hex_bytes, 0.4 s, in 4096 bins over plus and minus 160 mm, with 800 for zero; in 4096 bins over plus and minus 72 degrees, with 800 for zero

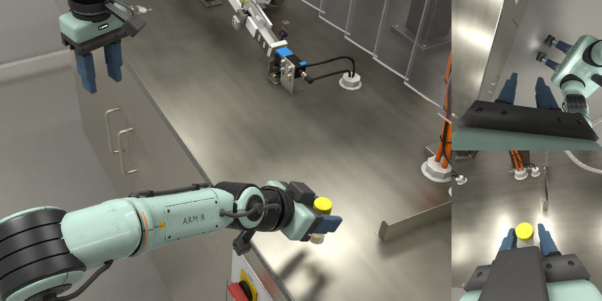R 181 755 687, 68 57 46, 57 0 -82, 46. L -192 580 823, 0 100 0, -73 0 -68, 39. Camera 825, 2 67 74, 100 -2 0

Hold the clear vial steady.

71B7C988B82081680282480080080080080080094F
